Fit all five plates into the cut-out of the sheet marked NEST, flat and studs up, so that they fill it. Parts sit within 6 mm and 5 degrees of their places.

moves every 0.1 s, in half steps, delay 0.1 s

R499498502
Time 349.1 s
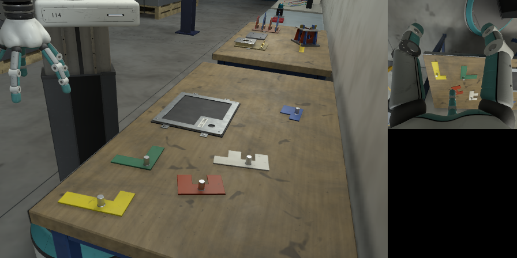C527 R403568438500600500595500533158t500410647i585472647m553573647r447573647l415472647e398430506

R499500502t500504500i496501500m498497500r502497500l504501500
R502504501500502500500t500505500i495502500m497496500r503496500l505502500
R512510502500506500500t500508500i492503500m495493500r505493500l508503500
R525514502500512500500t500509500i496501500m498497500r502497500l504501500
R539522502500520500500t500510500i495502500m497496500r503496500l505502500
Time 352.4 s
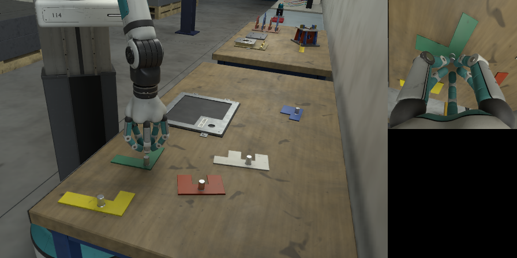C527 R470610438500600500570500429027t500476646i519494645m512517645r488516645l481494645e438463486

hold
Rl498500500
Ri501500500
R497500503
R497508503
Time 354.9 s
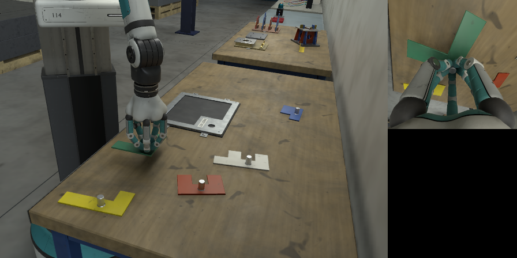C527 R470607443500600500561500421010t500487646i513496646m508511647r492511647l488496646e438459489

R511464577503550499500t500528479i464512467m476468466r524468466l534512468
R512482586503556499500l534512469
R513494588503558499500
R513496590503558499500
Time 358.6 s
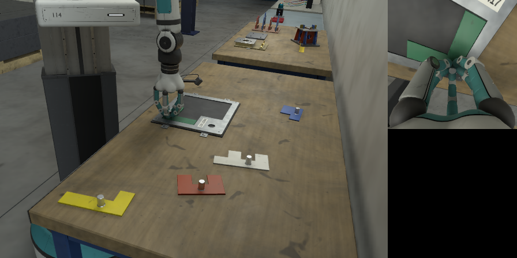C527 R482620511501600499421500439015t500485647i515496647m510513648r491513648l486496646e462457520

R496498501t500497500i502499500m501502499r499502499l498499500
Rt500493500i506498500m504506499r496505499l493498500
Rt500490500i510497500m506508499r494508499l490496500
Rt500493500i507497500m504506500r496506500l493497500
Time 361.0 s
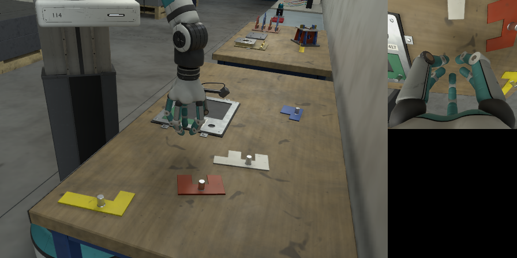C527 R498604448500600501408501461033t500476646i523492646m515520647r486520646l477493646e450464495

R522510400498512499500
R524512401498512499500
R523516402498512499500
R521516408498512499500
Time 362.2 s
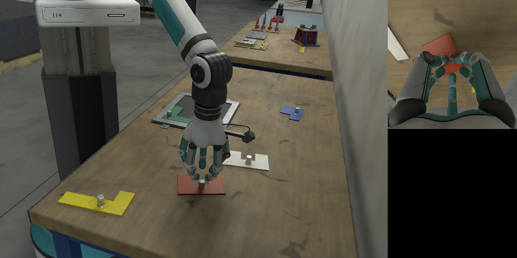C527 R506611413500600500403500475033t500476646i523492646m515520647r486520646l477493646e451496481

R497508503
R497518503
R497526501
R497530501501500498500t500501500i499501500m499499500r500499500l501500500
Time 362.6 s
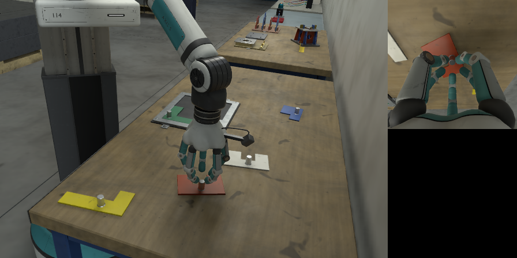C527 R506614413500600500403500475033t500476646i523492646m515520647r486520646l477493646e451498481

R497530501t500505500i496502500m497496500r502496500l504501500
R497522501
R497512501500500500500t500505500i495502500m497496500r503496500l504501500
R497506501t500505500i495501500m497496500r503496500l504501500
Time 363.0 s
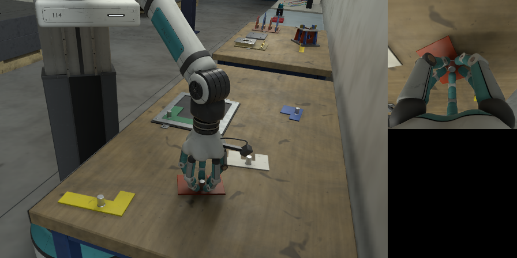C527 R506620413500600500403500475025t500480646i520494647m512517647r487517646l480494646e451504481

Rt500505500i495501500m497496500l504501500
Rt500505500i495501500m497495500r503496500l504501500
Rt500505500i495502500m496495500r503496500l504501500
Rt500505500i495502500m496495499r503496500l504501500
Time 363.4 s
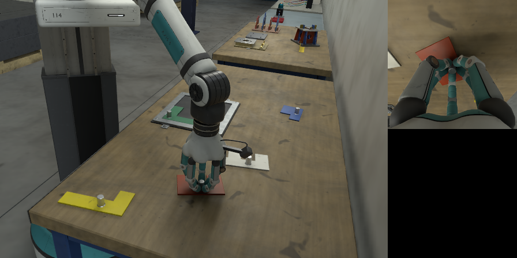C527 R506621413500600500403500475016t500485647i515495647m510513647r490513647l484495646e451505481

Rt500500499i497501500m499499499r500500499l504501500
Rt500507496i492503495m494492494r506493495l507502496
R497496503t500517489i477508484m485479483r515480484l522507485
R497484503t500527481i466511470m478469470r522470471l533511472
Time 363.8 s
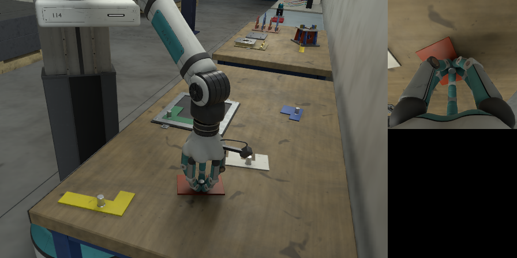C527 R506621413500600500403500475013t500486647i513496647m508512647r491512647l486495647e451505481

R497468503500498500500t500528479i464512466m476468466r523468467l535512468
R498450514500492500500i465512467r523469468l534512469
R497436528500484500500t500527480i465511468m477469467
R499432554500472500500
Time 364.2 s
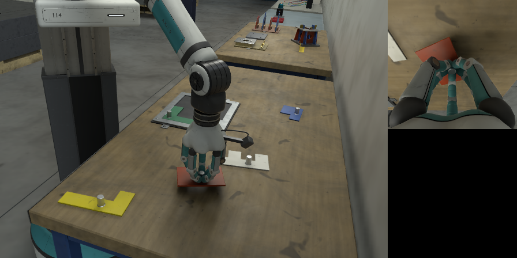C527 R506611416500600500405500469010t500488646i511496646m508511646r491511646l487496646e451493482

R498442577500458500500
R500462597500448500500
R499480607500442500500
R499490613500438500500
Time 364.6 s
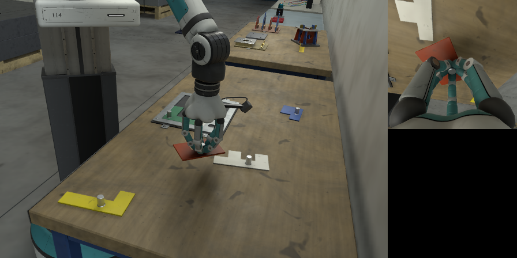C527 R507603432500600500419500441010t500488646i511496646m508511646r491511646l487496646e452477488

R499494613500436500500
R498496615501436503500
R499498613501438503500
R499498613500438500500
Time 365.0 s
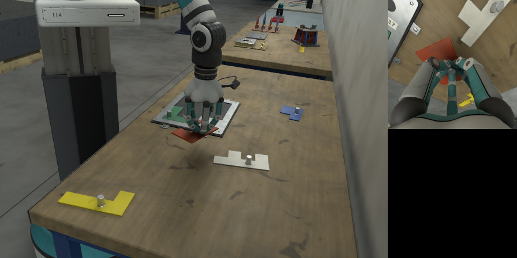C527 R507603457500600499455499411010t500488646i511496646m508510646r491511646l487496646e454465499

R499498613500438500500
R499496613502438501500
R499496613502438501500
R499496613502438501500
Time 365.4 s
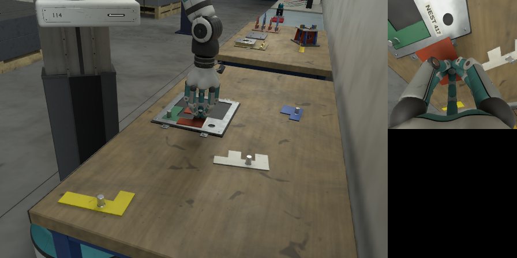C527 R508603484500600499507499400010t500488646i511496646m508510646r491511646l487496646e458456514

R499498613499436502500
R499498613499436502500
R499498613502438501500
R497502613502438501500
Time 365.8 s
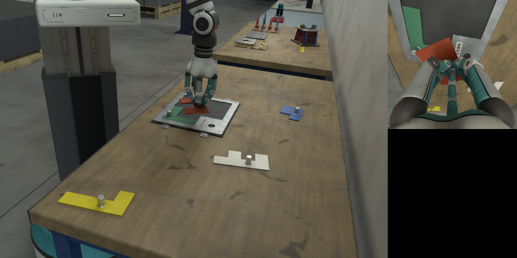C527 R508603509499600498552499415010t500488646i511496646m508510646r491511646l487496646e460452527

R499506613502438501500
R498508615502438501500
R499510613500438500500l534513469
R498512609500440500500
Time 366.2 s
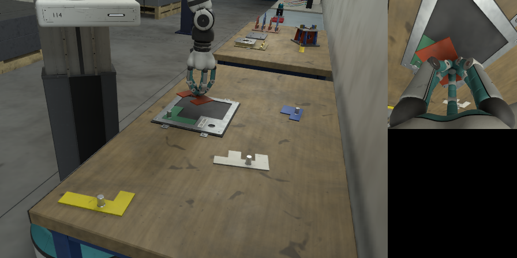C527 R509605531500600499582499443010t500488646i511496646m508510646r491511646l487496646e463451537

R498512602501444503500
R498510583501454503500
R499510561500466500500
R499508535501480498500
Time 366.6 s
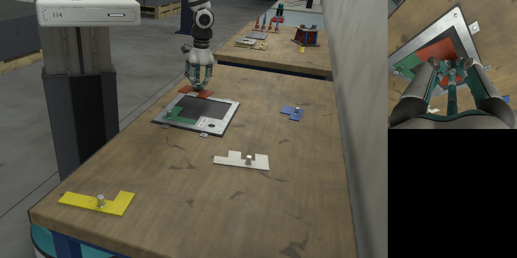C527 R509608551499600498598501478010t500488646i511496646m508511646r491511646l487496646e465452550

R499504516502490501500
R498500506
hold
hold
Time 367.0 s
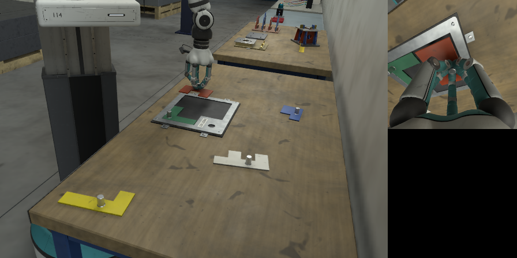C527 R509609554499600498599501485010t500488646i511496646m508511646r491511646l487496646e466454553

Rt500526481i465511469r524470467
hold
R499498497
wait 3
R498506499501498498500
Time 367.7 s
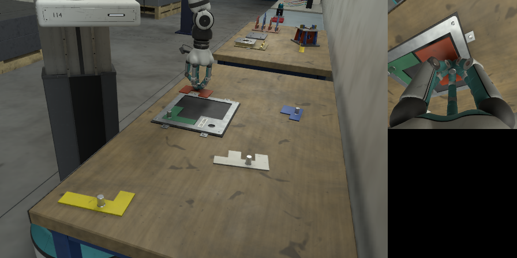C527 R509609554499600498599501485010t500488646i511496646m508510646r492512646l487496645e466454553

R498516499499498496500
R498524499
R497528501501498498500
R497526501501498498500
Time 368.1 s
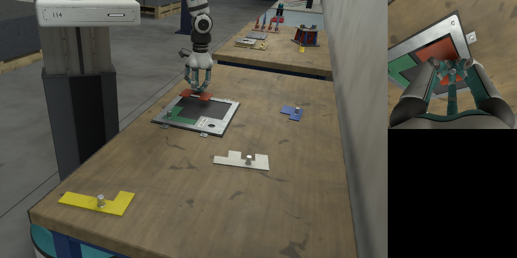C527 R509613554501600498599499486010t500488646i511496646m508510646r492512646l487496645e468456553

R498522499
R498516499
R498512499
R498508499
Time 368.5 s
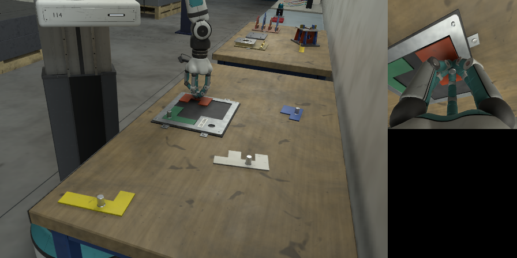C527 R509619554501600498599499487010t500488646i511496646m508510646r492512646l487496645e471461553

R498508499t500520487i472509478m481475477r519475477l527511478
R498506499t500507496i490503494m493491494r507491494l510504494
Rt500499500i501500500m500500501r500500501l500500501
Rm500501500r500501500l499500500
Rm500500499
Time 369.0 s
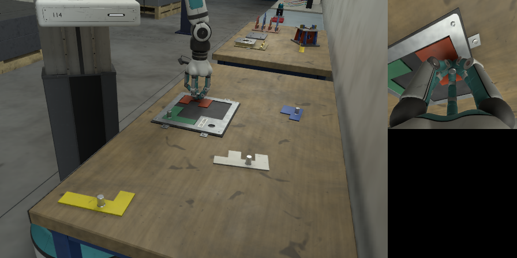C527 R509619554502600498599498487013t500486646i513496647m509512648r491513647l486495647e471462553

Rt500500499i500500499m500500499r500500499l500500499
R497500501t500497499i502499499m501502499r499502499l498499499
R497498501t500493499i508497499m504506499r496505499l493498499
Rt500489500i511496500m506509499r494508499l490497500
Rt500493501i508498501m505507500r496506500l492498501
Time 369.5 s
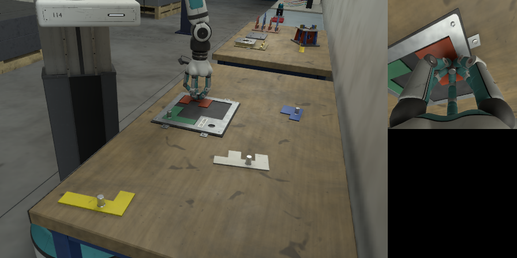C527 R509620554501600498599498487022t500481645i517494645m511515646r489516646l482494645e471462553

Rm502503501r498503501l497499501
R498496499r500500501
R498486499
R498472499
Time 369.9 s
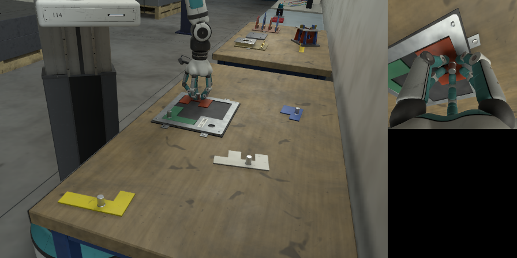C527 R509619554501600498599498487033t500476646i523493647m514520647r485520647l477492646e471462553

R499454497
R501442496501502498500
R514442490500506500500
R527448481500510500500
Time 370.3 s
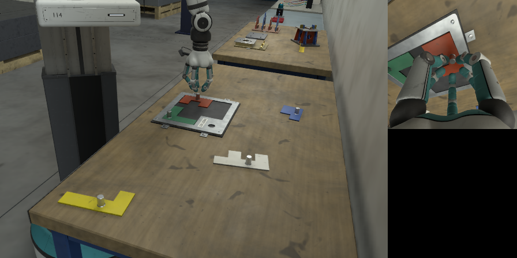C527 R510609554502600499599498486032t500476646i523493647m514519647r486520647l477493646e467455553

R546466469500516500500
R560482458502522501500
R572494452502526501500
R578498448500528500500
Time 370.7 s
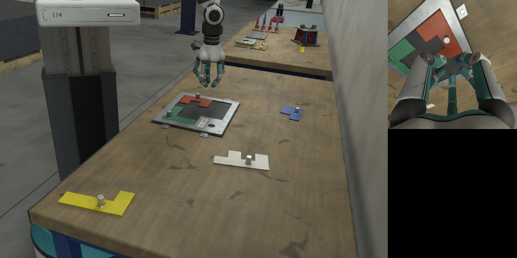C527 R521603546501600499596498472032t500476646i523493647m514519647r486520647l477493646e465453549

R581498446500528500500
R581498446500528500500
R581500446500530500500
R581504446501530498500
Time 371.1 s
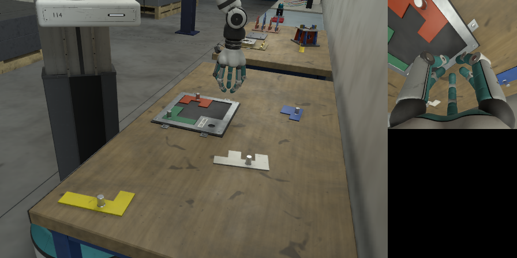C527 R539603535500600499588499453032t500476646i523493647m514519647r486520647l477493646e471462542

R580506448501528498500
R578506448500528500500
R576506449500528500500
R572506452501526498500
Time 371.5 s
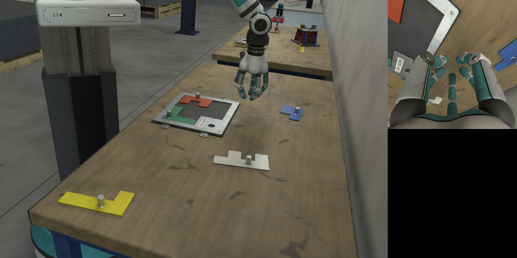C527 R557605523499600500576500434032t500476646i523493647m514519647r486520647l477493646e477476537

R559506462501520498500
R543504472499516497500
R525502483499510497500
R511500493
